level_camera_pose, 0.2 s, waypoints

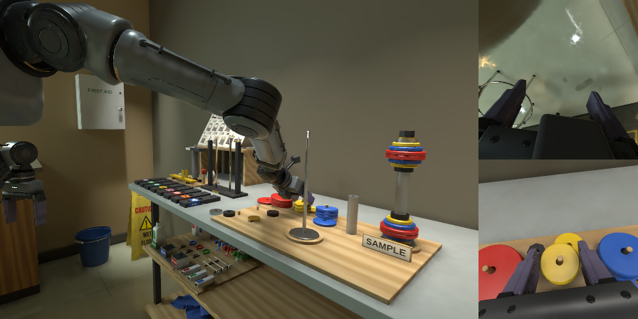R 233 248 921, 65 61 46, 64 -10 -76, 57. L -656 286 781, 0 100 0, 99 0 -16, 94. Base. Camera 309, 0 12 99, 100 -1 0
R558562480565561546564490424057 L336572445500600500599500484094 B500500500

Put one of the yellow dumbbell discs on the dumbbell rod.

R558558480565561546564490424048
